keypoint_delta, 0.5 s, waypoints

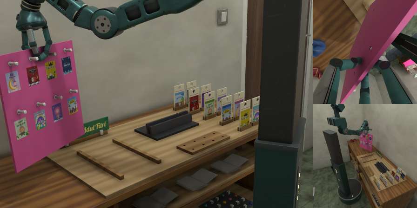R -390 231 1272, 17 97 -19, 86 -24 -45, 1, tips 0 -16 148, 4 2 150, -5 3 151. Base. Camera 676, -1 30 95, 100 4 0

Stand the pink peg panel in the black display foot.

R503498500450512526544488476t500536474i458476443m544475439
